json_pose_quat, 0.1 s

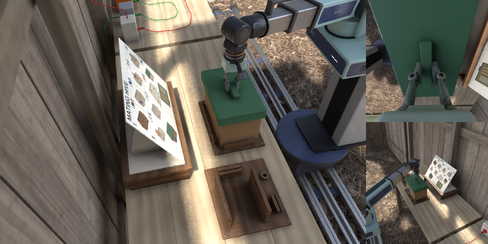R 639 265 210, 1 0 -100, 100 1 1, 21. Camera 919 1073 987, -7 -66 -75, -98 18 -7
{"arm": {"position": [0.639, 0.265, 0.210], "rotation": [0.002, 0.703, 0.711, 0.002], "gripper": 0.021}}

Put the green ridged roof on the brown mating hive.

{"arm": {"position": [0.639, 0.265, 0.204], "gripper": 0.013}}
